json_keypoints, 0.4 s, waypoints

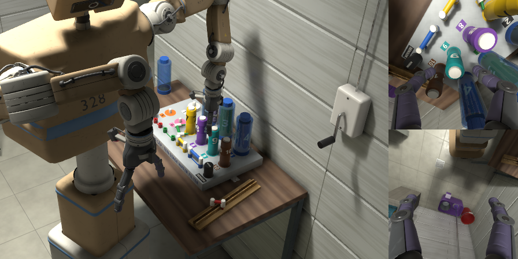R 368 -180 505, 0 0 -100, 0 100 0, 126, tips 0 -74 146, 0 74 147. L 110 495 165, 3 2 -100, -41 91 1, 66, tips 0 43 146, 0 -40 146. Base. Camera 1010 -875 1410, -46 64 -61, 79 61 4
{"right": {"points": [368.1, -179.7, 624.9, 367.7, -253.0, 505.1, 367.8, -106.9, 504.8], "thumb": [0.0, -74.4, 146.1], "index": [0.0, 73.6, 146.7]}, "left": {"points": [105.7, 492.7, 284.5, 92.0, 534.7, 164.9, 127.0, 456.0, 164.3], "thumb": [0.0, 43.0, 145.6], "index": [0.0, -39.7, 146.3]}, "base": [0.0, 0.0, 0.000]}

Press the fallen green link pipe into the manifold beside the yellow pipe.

{"right": {"points": [366.9, -180.4, 625.2, 366.6, -253.8, 505.4, 366.6, -107.7, 505.0]}, "left": {"points": [41.4, 440.1, 294.5, 38.5, 501.3, 177.9, 93.4, 407.8, 177.9], "thumb": [0.0, 53.0, 145.6], "index": [0.0, -51.9, 146.4]}}
